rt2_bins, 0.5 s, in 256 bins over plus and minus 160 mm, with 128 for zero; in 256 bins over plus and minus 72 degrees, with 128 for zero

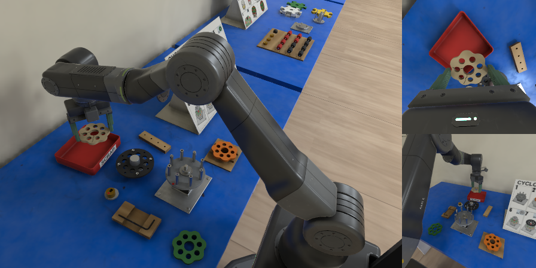R 739 1 112, -1 0 -100, -55 -84 1, 87. Base. Camera 220 444 736, 27 -67 -69, -89 -45 9

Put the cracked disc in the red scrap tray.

0 157 131 100 128 128 136 75 128 128 128
